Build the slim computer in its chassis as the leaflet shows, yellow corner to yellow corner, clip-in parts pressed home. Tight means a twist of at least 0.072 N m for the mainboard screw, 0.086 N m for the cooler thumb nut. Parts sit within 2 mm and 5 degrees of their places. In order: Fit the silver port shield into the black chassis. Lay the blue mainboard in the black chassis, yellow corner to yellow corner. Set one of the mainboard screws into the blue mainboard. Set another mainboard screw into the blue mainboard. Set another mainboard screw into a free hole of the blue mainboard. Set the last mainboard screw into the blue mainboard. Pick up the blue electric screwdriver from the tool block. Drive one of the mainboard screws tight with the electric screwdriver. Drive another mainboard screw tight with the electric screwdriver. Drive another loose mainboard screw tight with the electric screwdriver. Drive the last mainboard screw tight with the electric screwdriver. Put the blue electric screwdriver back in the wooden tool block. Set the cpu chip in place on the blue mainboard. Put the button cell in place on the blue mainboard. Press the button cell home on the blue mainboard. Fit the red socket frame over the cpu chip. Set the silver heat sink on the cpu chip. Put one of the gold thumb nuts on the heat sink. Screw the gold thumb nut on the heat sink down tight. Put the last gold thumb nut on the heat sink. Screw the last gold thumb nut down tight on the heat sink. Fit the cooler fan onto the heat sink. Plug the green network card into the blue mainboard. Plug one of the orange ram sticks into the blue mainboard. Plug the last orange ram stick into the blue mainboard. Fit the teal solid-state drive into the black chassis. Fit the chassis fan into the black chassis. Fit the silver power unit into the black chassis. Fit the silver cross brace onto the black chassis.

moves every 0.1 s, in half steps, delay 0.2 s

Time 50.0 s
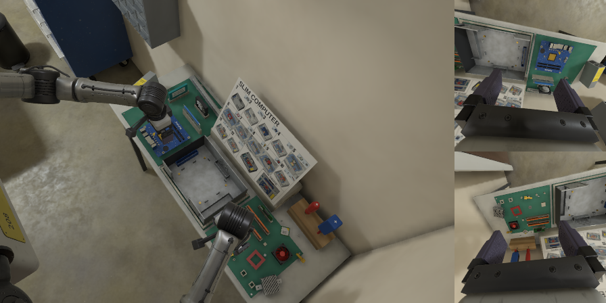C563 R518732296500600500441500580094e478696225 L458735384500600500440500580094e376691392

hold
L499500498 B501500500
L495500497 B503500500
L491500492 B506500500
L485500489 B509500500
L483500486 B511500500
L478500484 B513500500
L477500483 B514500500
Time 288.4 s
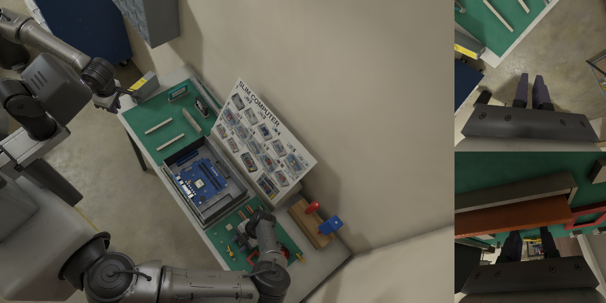C563 R533810303463588471562500421034e540711260 L416734403500600500472500404012e342661425

R502502499500500500496
hold
R500502500500500500496
hold
R500502500500500500496
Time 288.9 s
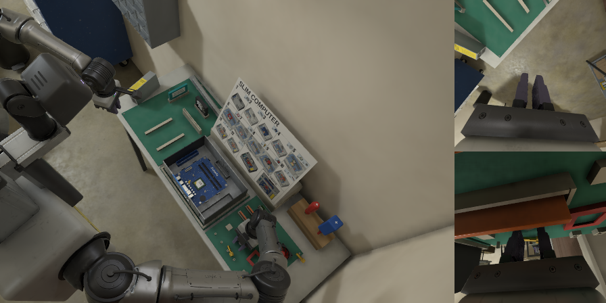C563 R534810303463588471562500421023e540711260 L416734403500600500472500404012e342661425

hold
R499502498500500500496
hold
R497498500
R496478501
R494452505501496502500
R486430520507486502500
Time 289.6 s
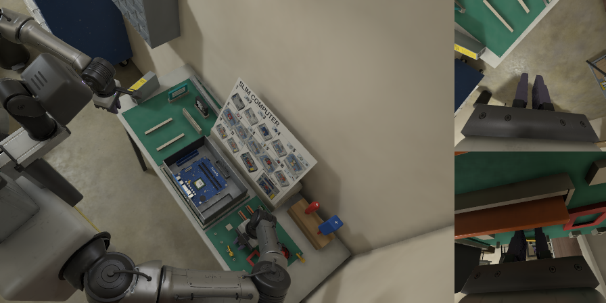C563 R534810303463588471562500421018e540711260 L416734403500600500472500404012e342661425

R472420538513474502500e508456491
R457414551517466501500e508454503
R451412556517462501500e506458510
R448422559514458501500e505464527
R448436562511456501500
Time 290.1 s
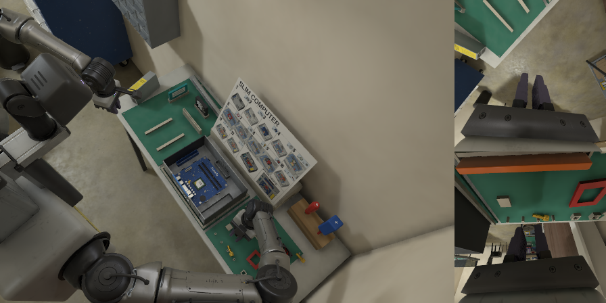C563 R528793310467590473574507433018e541701257 L416734403500600500472500404012e342661425

R454458553507462499500
R465478541503472497500
R474492528500480497500
R475500527499482498500
R465514541496474495500
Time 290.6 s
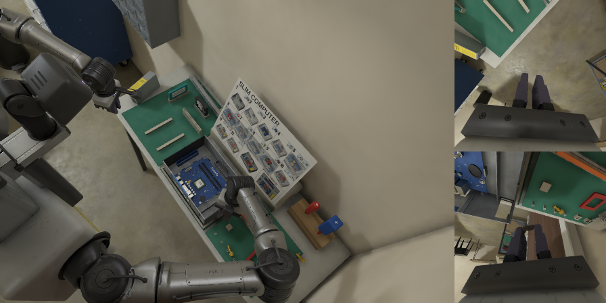C563 R515778324478593471592511462018e542695267 L416734403500600500472500404012e342661425

R448532559492466494500e478520609
R441554567488464492500e466532625
R445570561485468492500e453546626
R452576552486476493500e445556611
R460572543489482494500e449550584
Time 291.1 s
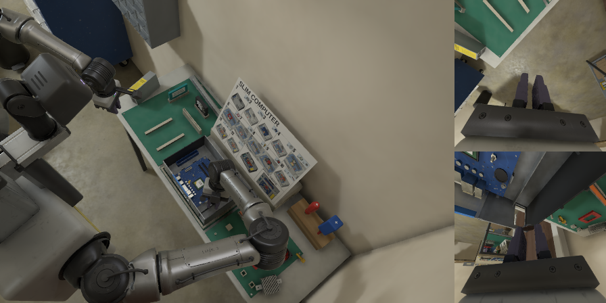C563 R505784336490592462599505486018e538700289 L416734403500600500472500404012e342661425

R477564525495488497500
R491554511
R500532500
R502510499500500500500
hold
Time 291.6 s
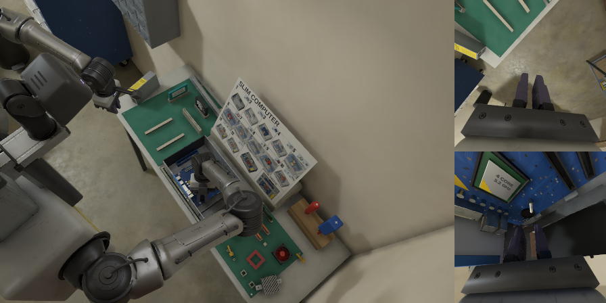C563 R496802345500588453600500501018e526712308 L416734403500600500472500404012e342661425

hold
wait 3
R500510500499500498500
R500520500
R500520500497500500500
R500512500
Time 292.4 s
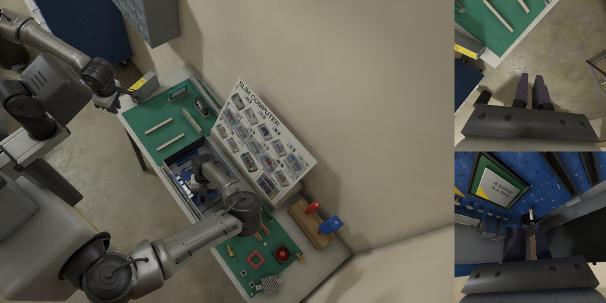C563 R496804345500588453600500501018e526714308 L416734403500600500472500404012e342661425

hold
hold
hold
R500500500
hold
hold
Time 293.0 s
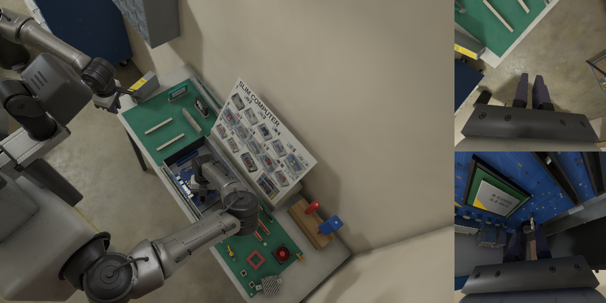C563 R496806345500588452600500501018e524715309 L416734403500600500472500404012e342661425

hold
R500500500500500500510
R499500498500500500507
hold
R500500500
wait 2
R500498500
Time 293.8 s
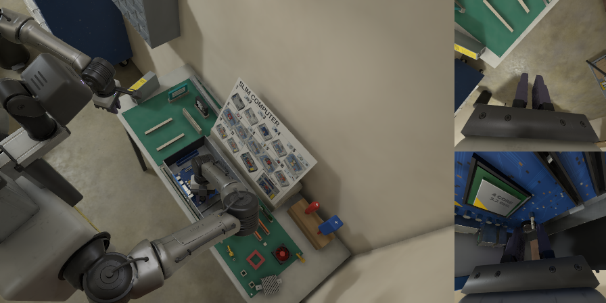C563 R496806345500588452600500501025e525715309 L416734403500600500472500404012e342661425

R500490500
R500486497
R500492494
R500498494
R499500496
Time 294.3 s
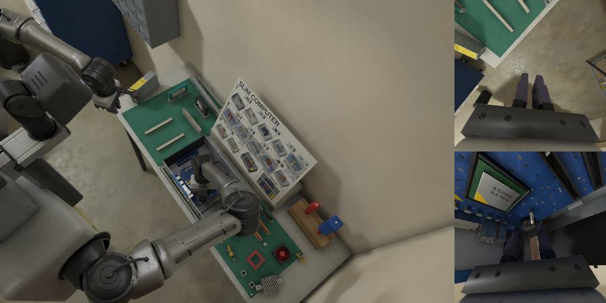C563 R496804345500588452600500501025e525714308 L416734403500600500472500404012e342661425

hold
hold
R500500500500500500475
hold
hold
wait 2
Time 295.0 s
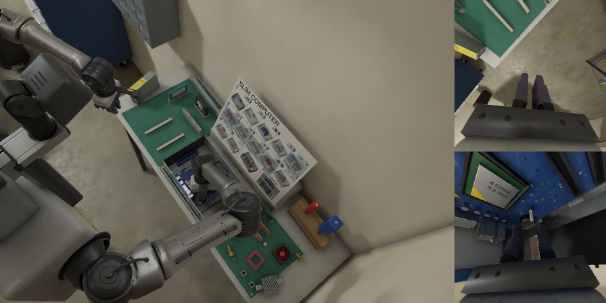C563 R496804344500588452600500501025e526714308 L416734403500600500472500404012e342661425

hold
hold
hold
R500502500
R500504500
R500508500
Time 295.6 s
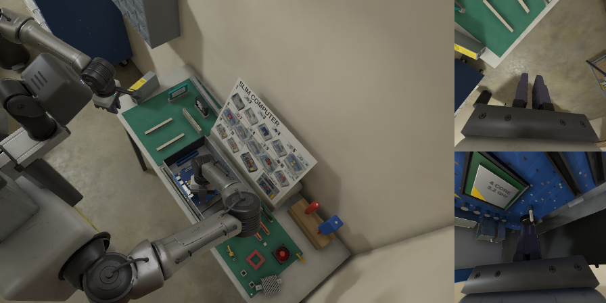C563 R496804344500588452600500501000e526714308 L416734403500600500472500404012e342661425

R500508500
R500506500
hold
hold
R500508500
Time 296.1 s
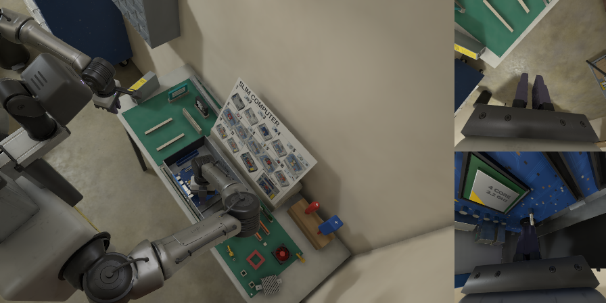C563 R496805344500588452600500501000e525715308 L416734403500600500472500404012e342661425

R500510500
R500514500
R500518500
R500522500
R500524500
R500526500
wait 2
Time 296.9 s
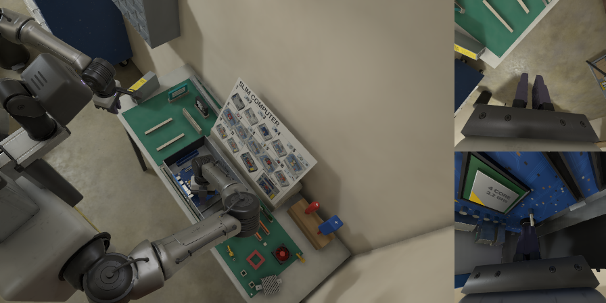C563 R496805344500587451600501501000e525715308 L417734403500600500472500404012e342661425

R500530500
R500532500
R500536500
R500540500
hold
R495500504500500500510
R495500504500500500505
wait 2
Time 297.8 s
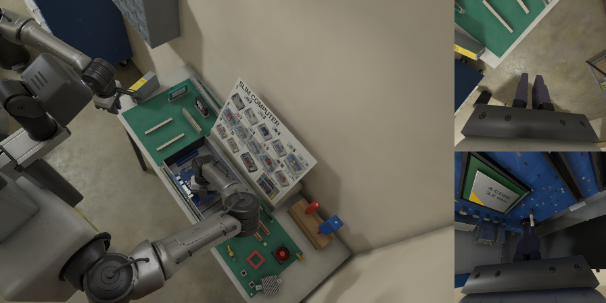C563 R496805344500587451600501501000e525716308 L417735403500600500472500404012e342661425

hold
hold
R499498498
R499492498 L500502500
R500488500
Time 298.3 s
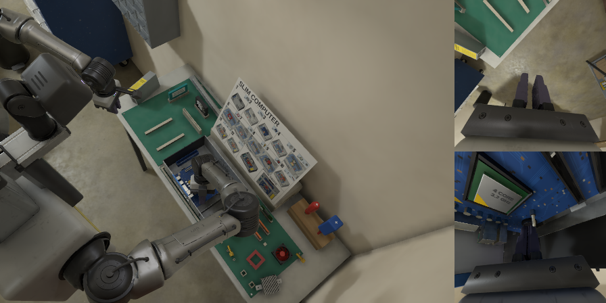C563 R496805344500587451600501501000e525716308 L416734403500600500472500404012e342661425

R501488502
hold
R500498500
hold
hold
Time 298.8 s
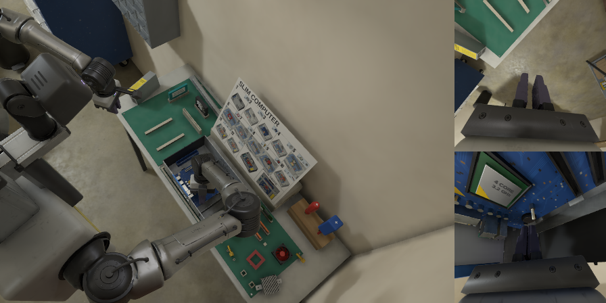C563 R496803344500587451600501501000e526714308 L416734403500600500472500404012e342661425

R500500500
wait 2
R503508500
R506514498
R503514497
R502512499
hold
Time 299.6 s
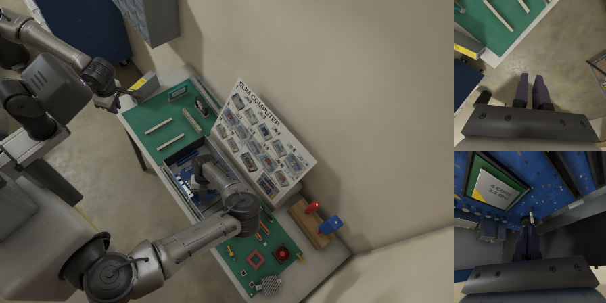C563 R496805344500587451600501501000e525715308 L416734403500600500472500404012e342661425

R500506500
hold
R499506496
R500504494
R499504493
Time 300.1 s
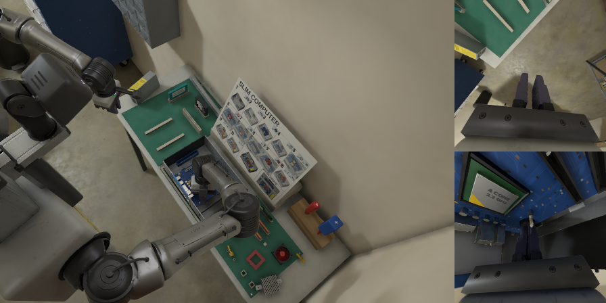C563 R497806344500587451600501501000e525716308 L416734403500600500472500404012e342661425

hold
hold
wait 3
R499490496
R500476497
R500466500
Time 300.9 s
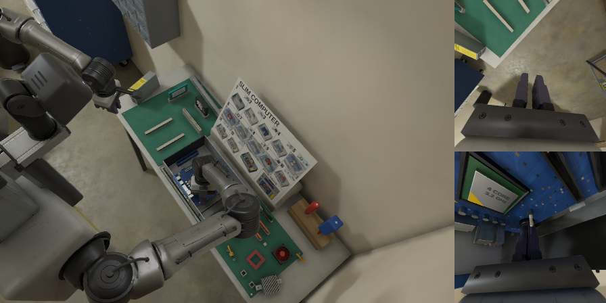C563 R497805344500587451600501501000e525716307 L416734403500600500472500404012e342661425

R501470502e509474498
R501482502
R500494500
hold
hold
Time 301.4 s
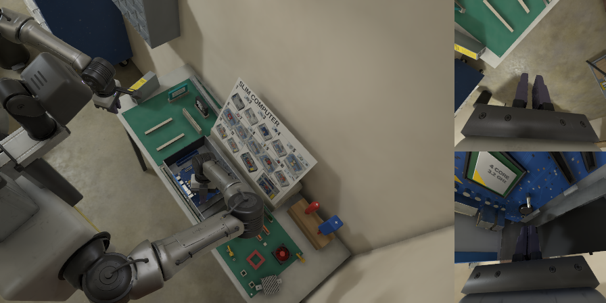C563 R497799343500587451600501501000e527711307 L416734403500600500472500404012e342661425

hold
R500492500e500492500 L500492500e500492500
R500478500e500478500 L500478500e500478500
R501462502e500462500 L500462500e500464500
R501452502e502454499 L500452500e499454498
R500446500e503450497 L500446500e497452497
R499450498e503454497 L500452500e499456498
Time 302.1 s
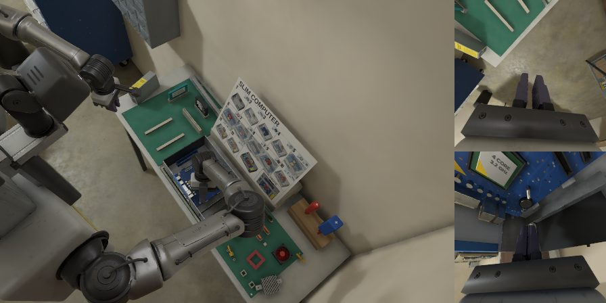C563 R497796343500587451600501501000e527707307 L416731403500600500472500404012e342657425

R500458500e500458500 L500458500e500460500
R500462500e498462501 L500462500e501460502
R500460500e500460500 L500458500e500458500
R500462500e500462500 L500462500e500460500
R500462500e500462500 L500462500e500462500
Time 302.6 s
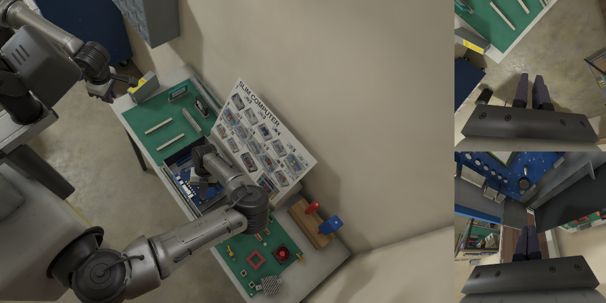C563 R497782343500587451600501501000e528695306 L416717403500600500472500404012e342645425

R499462498e500462500 L500462500e501462502
R500468500e497464503 L500468500e503462503
R500482500e497474503 L500482500e503470503
Le501488502
hold
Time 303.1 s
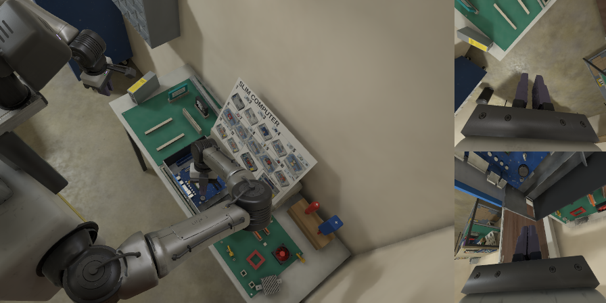C563 R497772343500587451600501501000e527685306 L416707403500600500472500404012e342635425

hold
hold
hold
B500500506
B500500521
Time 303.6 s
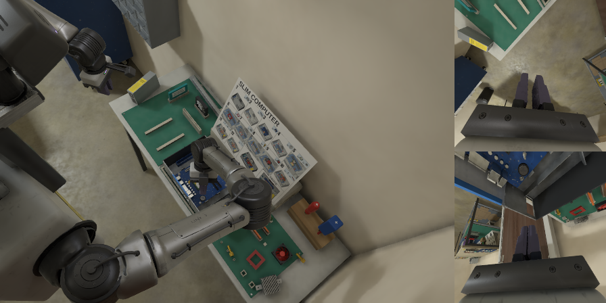C563 R497772343500587451600501501000e527684307 L416707403500600500472500404012e342634425

B500500539
B500500553
B500500557
B500500552
B500500537
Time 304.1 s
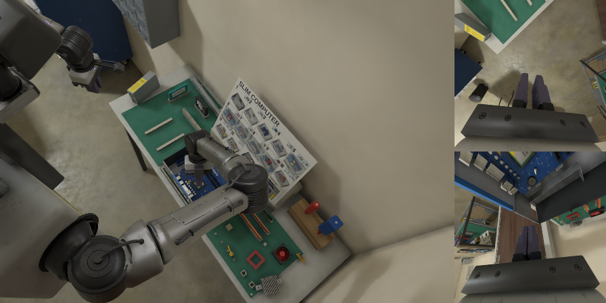C563 R492772351503587451600501508000e525684319 L408707404500600500480500402012e330634419

B500500518
hold
hold
hold
hold
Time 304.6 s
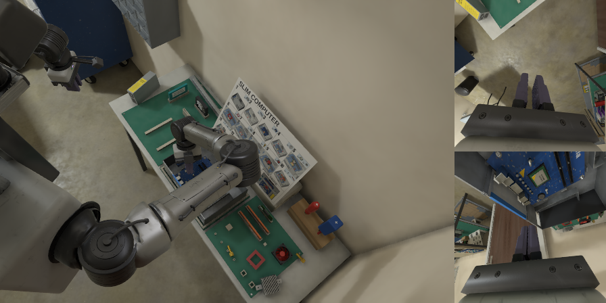C563 R483772363510587452598501522000e521684334 L393707404500600500493500400012e315634411

R515502481504508502540
R534506463510516502540
R555510439515524505540
R565512428519530507540
R571514420518534508540e569486381
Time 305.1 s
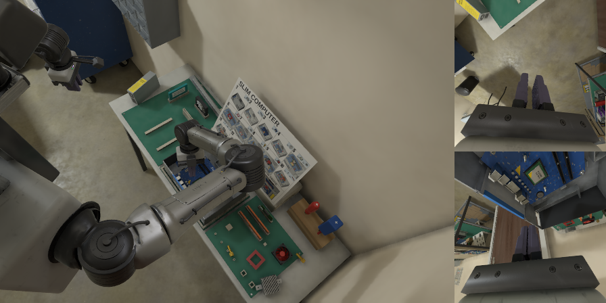C563 R487772359507589454599501516004e525684328 L393707405500600500493500400012e316634411

R574516420517536507540e558486378
R572520421517536504535e547490377
R572524421517538501500e535492379
R572528421516540500500e527490384
R572530424514540498500
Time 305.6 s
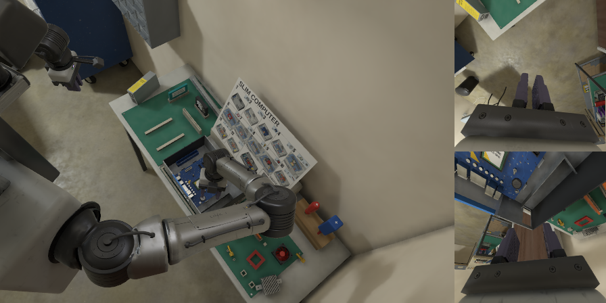C563 R505776340490595470599506487049e542681298 L393707405500600500493500400012e316634411

R572534424515538495500
R573536426513536494500
R572538424512534492500
R572542427508532491500
R572546427506526489500
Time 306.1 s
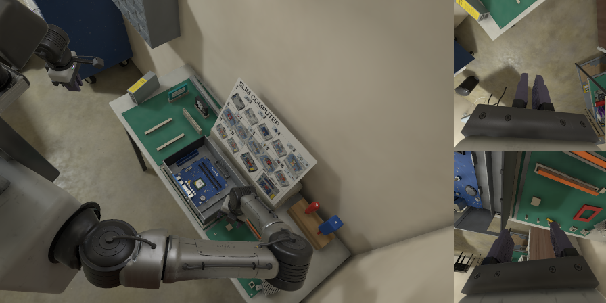C563 R524784319485598488589508455066e546680271 L393707404500600500493500400012e316634411

R573548426505524485500
R570548428505522485500e495506473
R566548432505522485500e496508483
R555538447505516488500e495510488
R540526457503512492500e496508490
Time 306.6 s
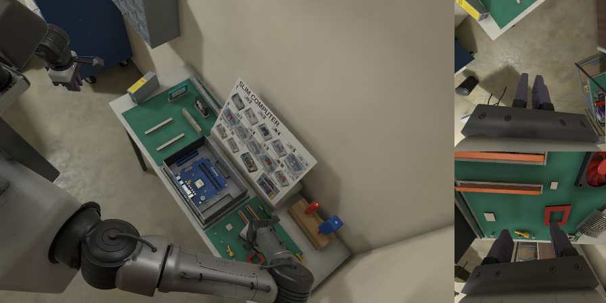C563 R543797300493600497576503435066e544681258 L393707404500600500493500400012e316634411

R521514479
R508504493500502497500
hold
hold
R500500500
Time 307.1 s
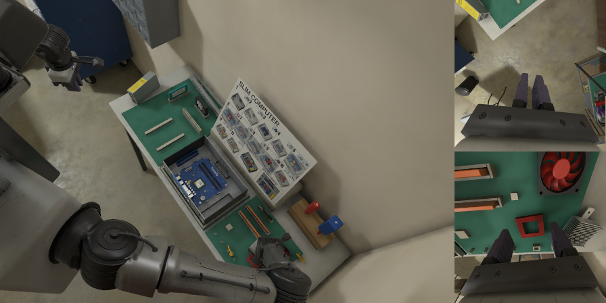C563 R552803291500600500569500428066e544683257 L393707404500600500493500400012e316634411

hold
hold
R493516495
R488530489
R488536489
R493530492
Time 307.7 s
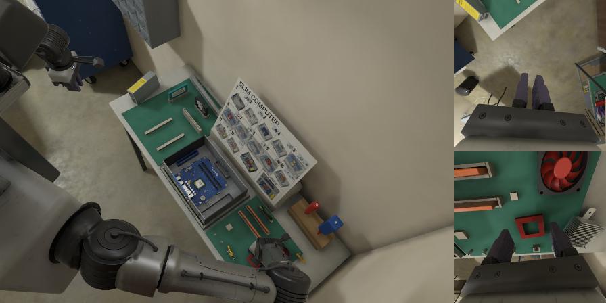C563 R551805291500600500569500428066e543683257 L393707405500600500493500400012e316634411

R499524496
R500518500
R500514500
R500508500
R500504500
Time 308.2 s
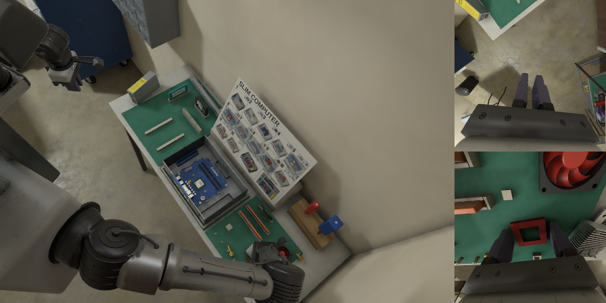C563 R550811289500600500569500428066e542689260 L393707405500600500493500400012e316634411

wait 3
R500500500500500500460
R500500500500500500460
R500500500500500500460
R500500500500500500460
R500500500500500500460
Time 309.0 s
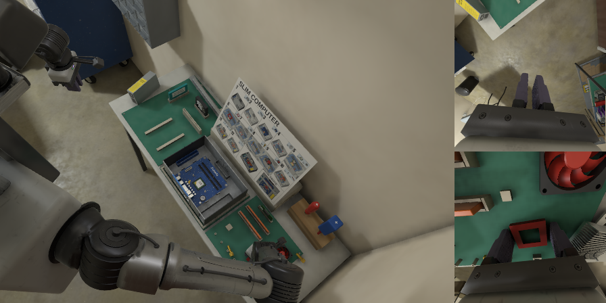C563 R550812289500600500569500428065e542690261 L393707405500600500493500400012e316634411

R500500500500500500490
R498488501500500500490
R498464504500500500490
R487444519504502502500
R469434540508506506500
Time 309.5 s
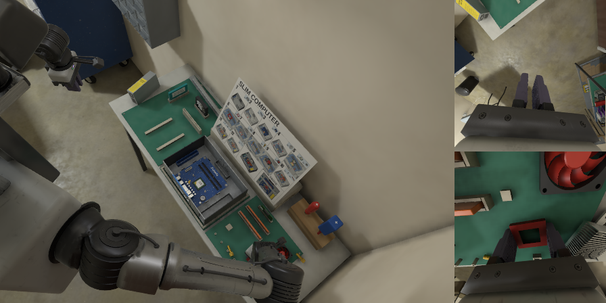C563 R550812289500600500569500428053e542689261 L393707405500600500493500400012e316634411

R450430562511508509500
R444428573512508511500
R441430575512506511500
R439434577512506511500
R436442582509506511500e506488519
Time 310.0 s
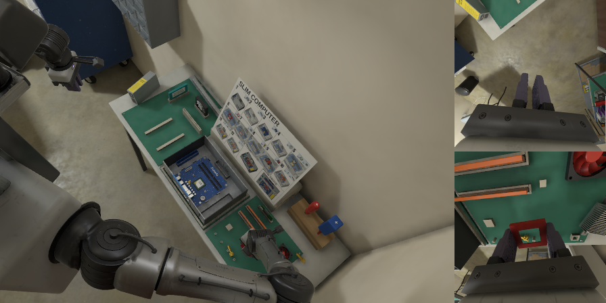C563 R542797299496600506566507425053e544680253 L393707405500600500493500400012e316634411

R433452587505504509500e507498539
R430466590502500506500e508508554
R429480589500496503500e505520570
R430494590498496501500e501528587
R431508592494498500500e496532602
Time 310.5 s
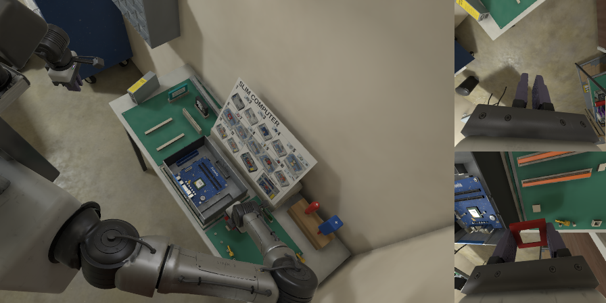C563 R524781322488598514562518423053e545678260 L393707405500600500493500400012e316633411

R431524589492500497500
R434538586491500492500
R438552581491502489500
R441558578490504488500
R445560571490504488500
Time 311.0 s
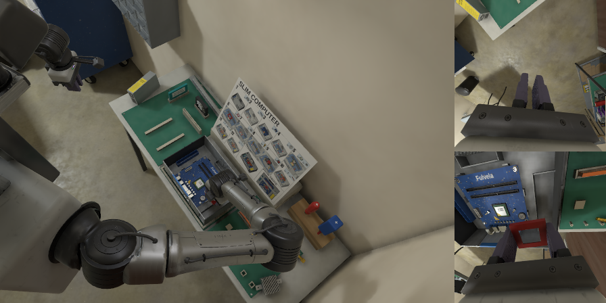C563 R508783343489599509563514424053e543687286 L393707405500600500493500400012e316634411

R452560563491504489500
R466556546495504491500
R483552523
R495540504
R500520500500500500500
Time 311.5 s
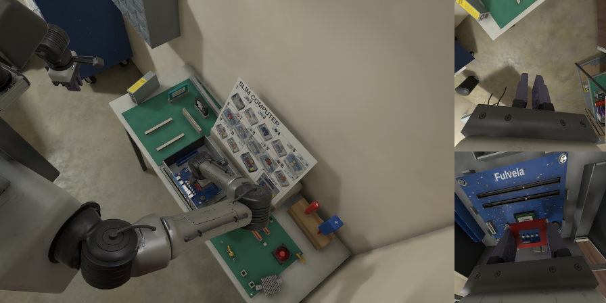C563 R493798362499600500561501421053e529702310 L393707405500600500493500400012e316634411

hold
hold
hold
hold
hold
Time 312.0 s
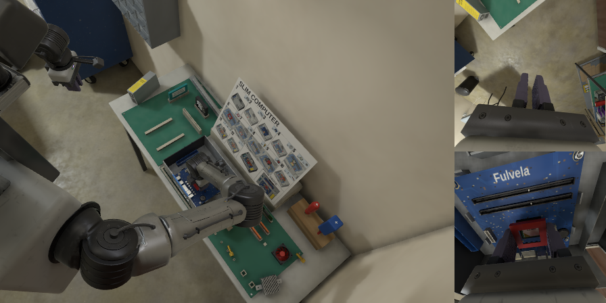C563 R492805364500600500561500421053e526705312 L393707405500600500493500400012e316634411

hold
R500510500
R500520500
R499524498
R500520500
R500512500
hold
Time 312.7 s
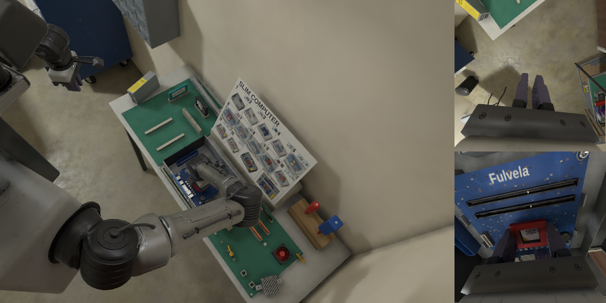C563 R492807364500600500561500421053e525707312 L393707405500600500493500400012e316634411

hold
R500510500
R500516500
R499520498
R499526498
R500528500
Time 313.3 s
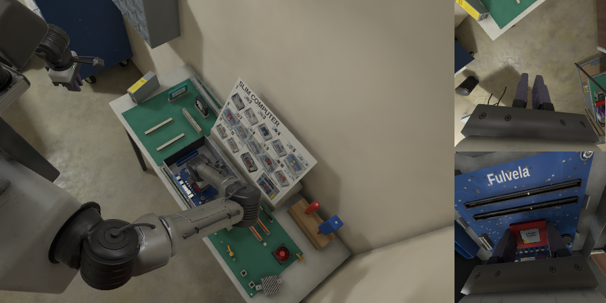C563 R492809364500600500561500421053e524708313 L393707404500600500493500400012e316634411

R500532500
R500534500
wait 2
R500524500
R500516500
R500506500
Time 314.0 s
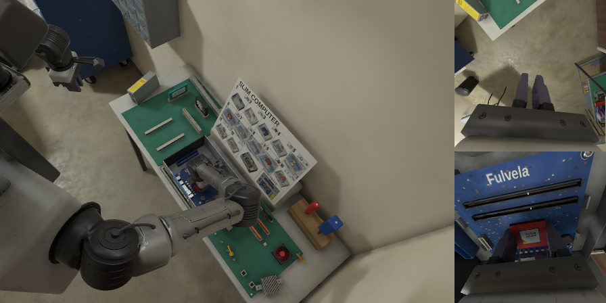C563 R492809364500600500561500421053e524708313 L393707404500600500493500400012e316634411

R500498500e501494504
hold
hold
hold
R500498500500500500510
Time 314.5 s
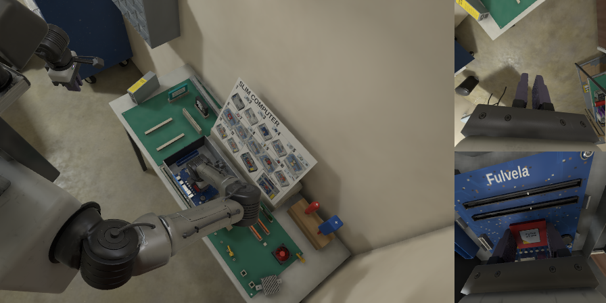C563 R492809364500600500561500421053e524707313 L393707405500600500493500400012e316634411

R500498500500500500505
hold
hold
R500496500
R500476500
R500456500
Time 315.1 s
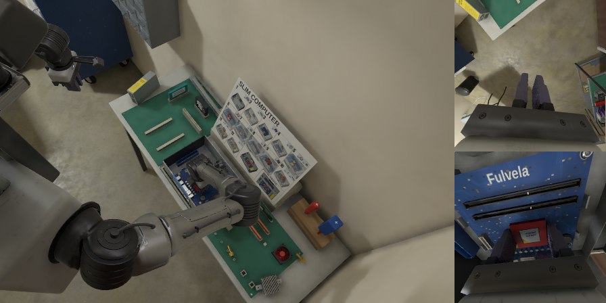C563 R492809364500600500561500421058e524707313 L393707405500600500493500400012e316634411

R503442503
R503448503
R499472498
hold
hold
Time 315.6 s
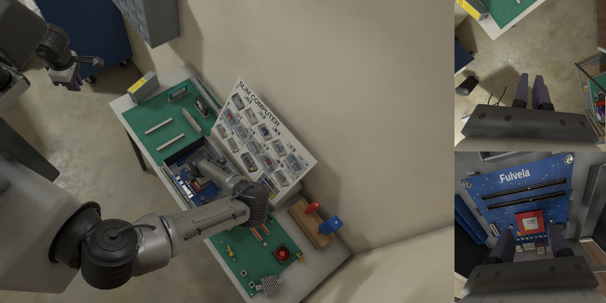C563 R492798364500600500561500421058e528701312 L393707405500600500493500400012e316633411

hold
hold
R498500501e498518483
Re495538464
Re492548457
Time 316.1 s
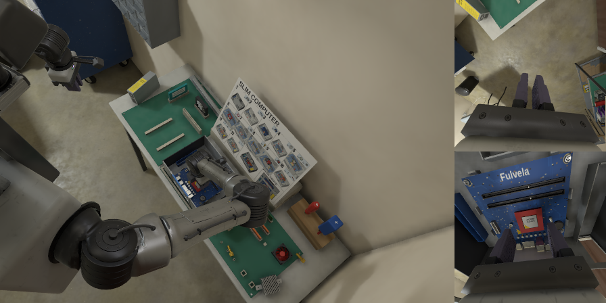C563 R492798364500600500561500421058e529701311 L393707405500600500493500400012e316634411

Re489548457
Re485548458
Re480548459
Re476548460
Re473548463
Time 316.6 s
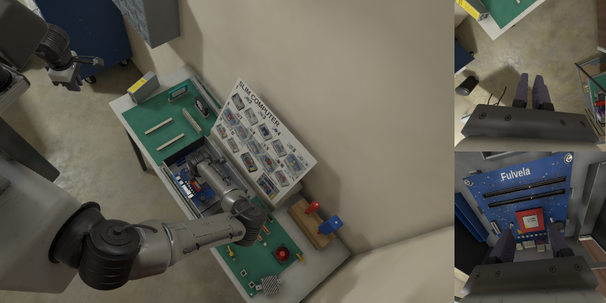C563 R492798364500600500561500421058e527712301 L393707405500600500493500400012e316634411

Re470548465
Re467548468
R498500501e462548469
Re459546472
Re455544473
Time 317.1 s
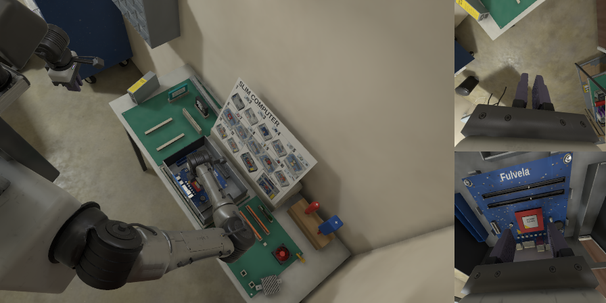C563 R492798364500600500561500420058e519724292 L393707405500600500493500400012e316634411

Re451544477
Re446544478
Re445542482
R501500502e440540486
Re448532489
